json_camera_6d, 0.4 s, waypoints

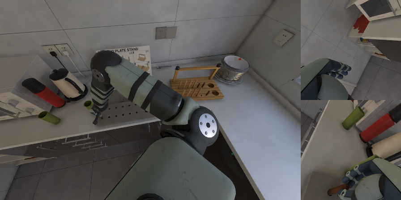R -350 102 678, 0 55 83, -93 -30 20, 12, tips 13 27 105, 20 51 106, 5 52 106, -9 33 56. L -571 332 194, -1 55 84, 99 10 -6, 81, tips 13 10 103, 18 -89 104, 3 -89 105, -11 -90 102. Base. Head -48 56. Camera 1500, 0 -55 -83
{"right": {"position": [-0.350, 0.102, 0.678], "rotation": [-0.360, 0.777, -0.516, -0.933, -0.300, 0.200], "gripper": 0.012, "thumb": [0.013, 0.027, 0.105], "index": [0.020, 0.051, 0.106], "middle": [0.005, 0.052, 0.106], "ring": [-0.009, 0.033, 0.056]}, "left": {"position": [-0.571, 0.332, 0.194], "rotation": [0.117, -0.829, 0.546, 0.993, 0.102, -0.058], "gripper": 0.081, "thumb": [0.013, 0.010, 0.103], "index": [0.018, -0.089, 0.104], "middle": [0.003, -0.089, 0.105], "ring": [-0.011, -0.090, 0.102]}, "base": [0.000, 0.000, 0.000], "head": [-0.837, 0.986]}

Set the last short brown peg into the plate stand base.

{"right": {"position": [-0.349, 0.105, 0.683], "rotation": [-0.369, 0.774, -0.514, -0.929, -0.309, 0.202], "gripper": 0.000, "thumb": [0.013, 0.033, 0.104], "index": [0.020, 0.046, 0.105], "middle": [0.005, 0.048, 0.105], "ring": [-0.009, 0.033, 0.056]}, "left": {"position": [-0.570, 0.332, 0.194], "rotation": [0.117, -0.829, 0.548, 0.993, 0.102, -0.057], "gripper": 0.081, "thumb": [0.013, 0.010, 0.103], "index": [0.018, -0.089, 0.104], "middle": [0.003, -0.089, 0.105], "ring": [-0.011, -0.090, 0.102]}, "base": [0.000, 0.000, 0.000], "head": [-0.835, 0.986]}
